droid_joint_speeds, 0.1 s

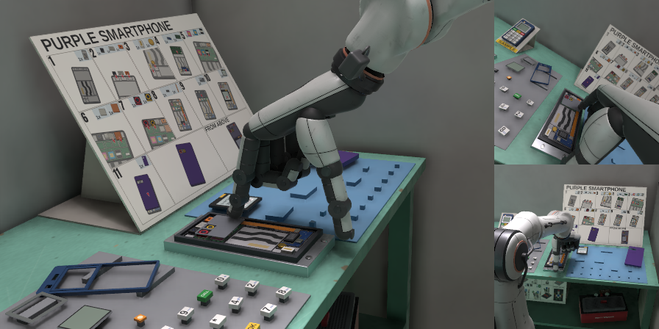R joints 4 -7 120 2 34 -16, 590 12 803, 2 9 -100, 100 -4 2, 96, tips 22 -16 175, 22 142 178, 8 62 106, -14 57 94, -30 56 84. Torso joints 238. Base. Camera 281 654 1098, 47 -83 -30, -88 -47 -5

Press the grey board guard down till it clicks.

[0.00, 0.00, 0.00, 0.00, 0.00, 0.00, 0.29, 0.000, 0.000, 0.000, 0.000, 0.000, 0.000, 0.000, 0.000, 0.000, 0.000, 0.000, 0.000, 0.000, 0.000, 0.000, 0.000, 0.000, 0.000, 0.00]
